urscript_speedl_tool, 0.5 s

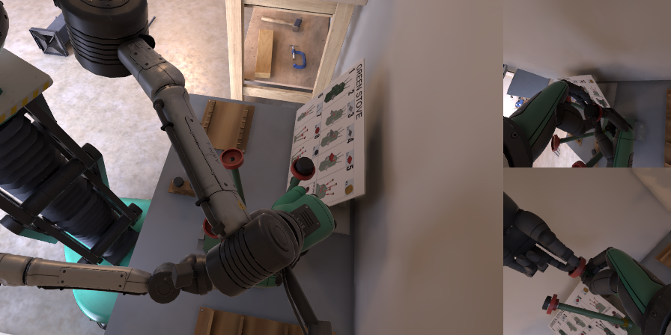R 78 537 175, 64 -5 77, 76 19 -62, 0, tips 17 49 121, 25 54 126, 6 45 120, -10 43 56, -22 42 51. L 76 486 152, -12 98 17, -83 -1 -55, 27, tips 16 -28 124, 24 -68 125, 6 -71 126, -10 -40 63, -22 -39 58. Base. Camera 883, 2 87 49, 100 -2 0

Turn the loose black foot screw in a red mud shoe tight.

speedl(in_tool([0.000, 0.000, 0.000, 0.00, 0.00, 0.00]), a=5) # right
rq_move(255) # right
set_thumb([0.000, 0.000, 0.000]) # right
set_index([0.000, 0.000, 0.000]) # right
set_middle([0.000, 0.000, 0.000]) # right
set_ring([0.000, 0.000, 0.000]) # right
set_little([0.000, 0.000, 0.000]) # right
speedl(in_tool([-0.009, -0.002, -0.002, 0.00, 0.01, 1.03]), a=5) # left
rq_move(228) # left
set_thumb([0.002, -0.012, -0.003]) # left
set_index([-0.001, 0.008, -0.002]) # left
set_middle([0.000, 0.006, -0.003]) # left
set_ring([0.000, -0.002, -0.001]) # left
set_little([0.000, 0.000, -0.002]) # left
set_base([0.000, 0.000, 0.000])
